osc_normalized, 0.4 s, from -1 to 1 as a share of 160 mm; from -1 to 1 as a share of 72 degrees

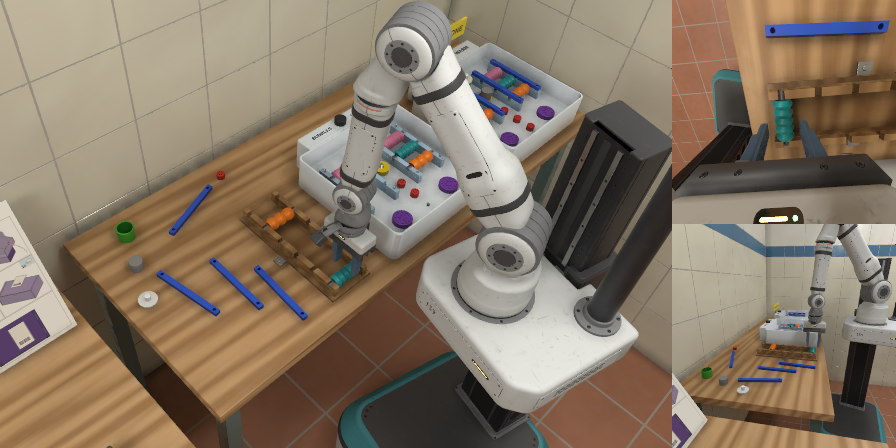R 228 -261 70, 0 0 -100, 24 -97 0, 44. Base. Camera 796 485 1255, -38 -54 -75, -85 51 7

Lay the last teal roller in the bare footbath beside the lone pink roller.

[-0.003, 0.000, -0.153, -0.001, 0.001, -0.007, 0.21, 0.000, 0.000, 0.000]
